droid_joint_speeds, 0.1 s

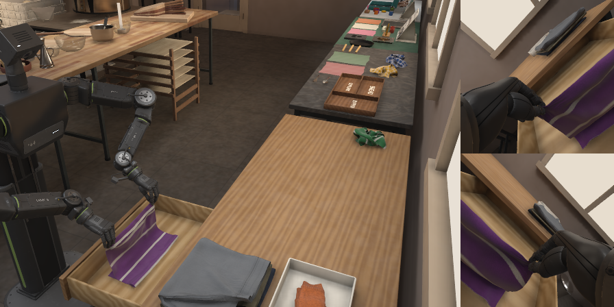R joints 70 46 -110 113 2 -60 99, 516 -143 852, 27 2 -96, 96 10 27, 0, tips 13 32 105, 18 41 105, 2 39 104, -11 38 103, -23 40 92. L joints 80 37 -122 113 6 -67 111, 510 115 853, 26 -1 -97, -96 5 -26, 0, tips 13 -36 105, 19 -45 106, 4 -40 106, -10 -38 102, -23 -40 92. Torso joints 758. Base. Camera 1337 -968 1836, -36 79 -49, 91 42 1

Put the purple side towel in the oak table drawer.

[-0.11, 0.01, -0.02, 0.04, -0.09, -0.04, 0.05, 1.00, 0.000, 0.000, 0.000, 0.000, 0.000, 0.000, 0.000, 0.000, 0.000, 0.000, 0.000, 0.000, 0.000, 0.000, 0.000, -0.11, 0.00, -0.03, 0.02, -0.08, -0.05, 0.04, 1.00, 0.000, 0.000, 0.000, 0.000, 0.000, 0.000, 0.000, 0.000, 0.000, 0.000, 0.000, 0.000, 0.000, 0.000, 0.000, 0.000, 0.000, 0.000, 0.00]
